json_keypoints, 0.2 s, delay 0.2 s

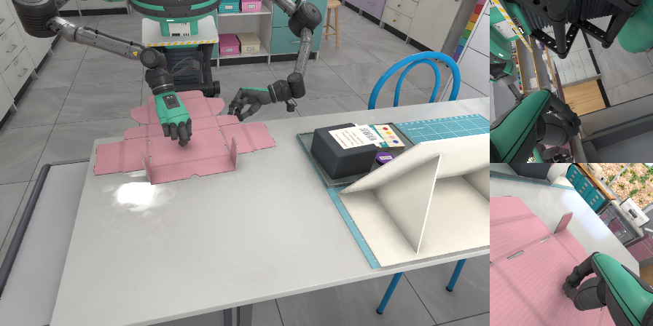R 562 -30 766, 1 -1 -100, 94 34 0, 0, tips 14 43 122, 22 47 124, 7 48 123, -10 43 56, -22 41 51. L 436 136 738, 50 -74 -46, 81 59 -6, 0, tips 14 -41 124, 24 -49 125, 6 -50 125, -10 -41 60, -21 -40 55. Base. Camera 1272 -10 1284, -74 16 -65, 20 98 2
{"right": {"points": [561.5, -29.0, 885.7, 552.9, -33.5, 765.7, 571.7, -26.8, 765.7], "thumb": [14.3, 43.5, 122.2], "index": [21.7, 46.9, 123.5], "middle": [7.3, 48.0, 123.4], "ring": [-10.4, 42.6, 56.3], "little": [-21.7, 41.3, 51.2]}, "left": {"points": [376.2, 223.9, 793.1, 443.9, 141.5, 737.1, 427.7, 129.8, 738.3], "thumb": [14.4, -40.9, 124.1], "index": [23.7, -49.4, 125.4], "middle": [6.0, -49.9, 124.9], "ring": [-9.7, -41.0, 60.3], "little": [-21.3, -40.2, 54.5]}, "base": [0.0, 0.0, 0.000]}

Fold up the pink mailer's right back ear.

{"right": {"points": [562.7, -29.7, 875.8, 553.8, -34.5, 755.8, 572.7, -27.9, 755.8], "thumb": [22.5, 80.9, 96.8], "index": [18.1, 28.7, 113.1], "middle": [3.3, 31.0, 112.4], "ring": [-10.6, 42.4, 56.3], "little": [-21.5, 41.7, 51.2]}, "left": {"points": [381.7, 205.1, 836.9, 449.3, 122.9, 780.8, 433.2, 111.1, 782.1], "thumb": [15.2, -43.4, 123.1], "index": [23.2, -47.9, 124.9], "middle": [5.8, -48.0, 124.0], "ring": [-9.8, -41.2, 60.1], "little": [-21.0, -39.7, 55.0]}, "base": [-0.2, 0.0, 0.000]}
